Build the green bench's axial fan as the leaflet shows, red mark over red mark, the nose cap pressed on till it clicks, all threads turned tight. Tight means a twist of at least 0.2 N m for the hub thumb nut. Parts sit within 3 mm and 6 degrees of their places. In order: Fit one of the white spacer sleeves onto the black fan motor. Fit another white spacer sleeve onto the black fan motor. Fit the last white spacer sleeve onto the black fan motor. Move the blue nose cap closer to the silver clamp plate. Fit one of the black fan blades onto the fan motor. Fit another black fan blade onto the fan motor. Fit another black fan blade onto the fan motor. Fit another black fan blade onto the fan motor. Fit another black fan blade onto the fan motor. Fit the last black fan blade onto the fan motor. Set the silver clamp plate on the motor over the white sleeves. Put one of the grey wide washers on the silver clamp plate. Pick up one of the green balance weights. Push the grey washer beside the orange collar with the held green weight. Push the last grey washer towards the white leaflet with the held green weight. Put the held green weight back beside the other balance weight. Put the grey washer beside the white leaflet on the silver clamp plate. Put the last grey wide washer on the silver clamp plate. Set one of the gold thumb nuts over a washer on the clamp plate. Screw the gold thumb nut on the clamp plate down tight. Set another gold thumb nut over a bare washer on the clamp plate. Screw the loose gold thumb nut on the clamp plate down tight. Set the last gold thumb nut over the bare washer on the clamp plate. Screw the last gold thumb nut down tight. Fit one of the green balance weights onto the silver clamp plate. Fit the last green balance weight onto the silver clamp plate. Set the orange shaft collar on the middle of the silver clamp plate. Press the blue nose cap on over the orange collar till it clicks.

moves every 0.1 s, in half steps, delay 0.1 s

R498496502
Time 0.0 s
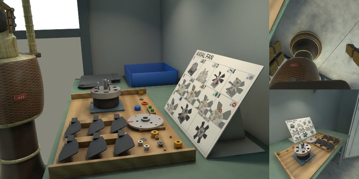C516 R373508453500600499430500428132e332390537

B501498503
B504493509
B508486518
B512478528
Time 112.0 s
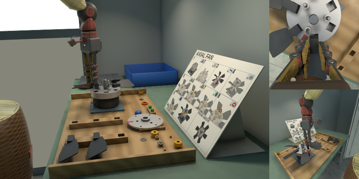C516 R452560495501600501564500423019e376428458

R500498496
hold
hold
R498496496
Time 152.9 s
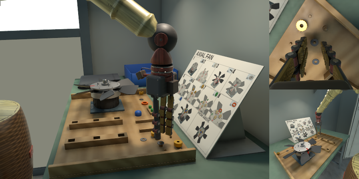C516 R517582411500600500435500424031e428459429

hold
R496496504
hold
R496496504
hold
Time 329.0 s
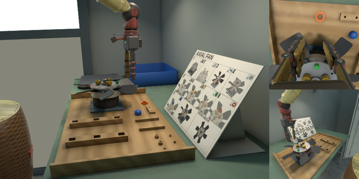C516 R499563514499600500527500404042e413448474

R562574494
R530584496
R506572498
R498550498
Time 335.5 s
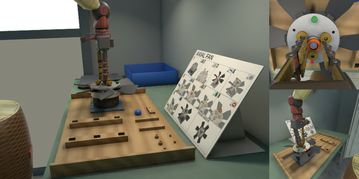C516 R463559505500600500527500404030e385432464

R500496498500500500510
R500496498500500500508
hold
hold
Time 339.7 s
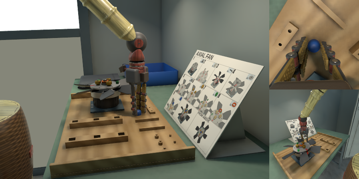C516 R500590478500600500438500422028e420454460

hold
hold
hold
hold
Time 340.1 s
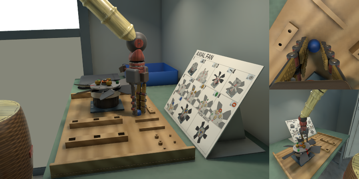C516 R500590478500600500438500422027e420454460

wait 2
R500478498
R500454498
R498426498
R496408498
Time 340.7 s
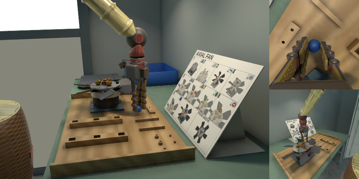C516 R500584478500600500438500422027e418452460

R496396500
R490398507
R464420527
R435446547
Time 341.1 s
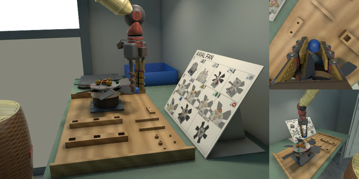C516 R498563479500600501438501422027e409443458

R418464558
R416468560
R416468560
R418470560
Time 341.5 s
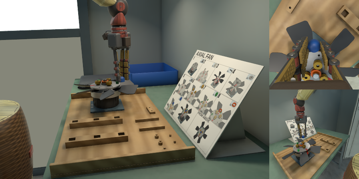C516 R479554494501600500438500422027e392434461

R422472556
R427478551
R450498536
R473518518
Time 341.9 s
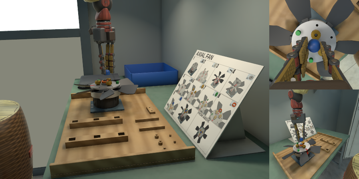C516 R464551505501600500438500421027e382430462

R492518505
R498506498500500500500
hold
hold
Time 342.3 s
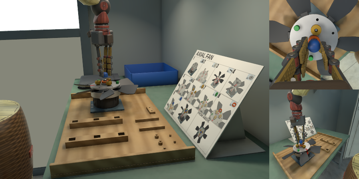C516 R463554506500600500438500422027e383431463

hold
hold
R500500498
R498504498
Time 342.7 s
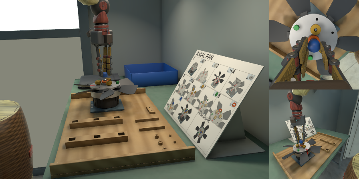C516 R463554506500600500438500422027e383431463

R498506498
R498508498
R500508498
R500508498
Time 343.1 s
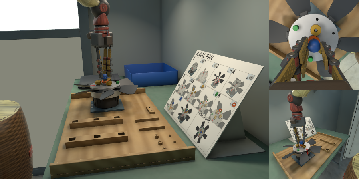C516 R463556506500600500438500422027e384431463

R498508498
R496508498
R498508498
R498510498
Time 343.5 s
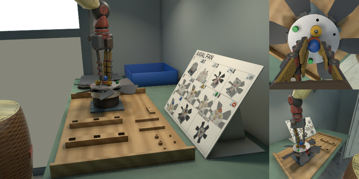C516 R463558506500600500438500422027e385432464

R498514498
R498518498
R496518498
hold
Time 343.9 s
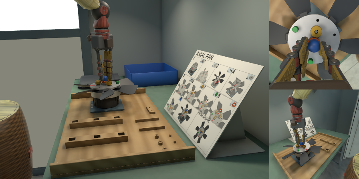C516 R464558506501600500438500422027e386432464

hold
R500498498500500500500
hold
hold
hold
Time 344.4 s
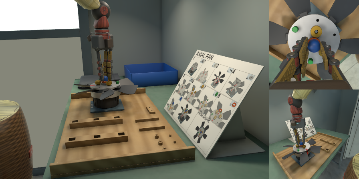C516 R464558506500600500438500422027e385432464

R498496496
hold
hold
hold
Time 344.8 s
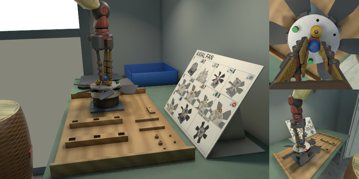C516 R464558506500600500438500422027e385432464

R498496496500500500511
hold
hold
hold
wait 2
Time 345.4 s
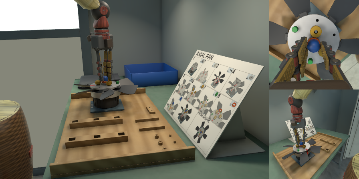C516 R463558505500600500438500422033e385432464

hold
hold
R498486500500500500540
R494472498500500500540
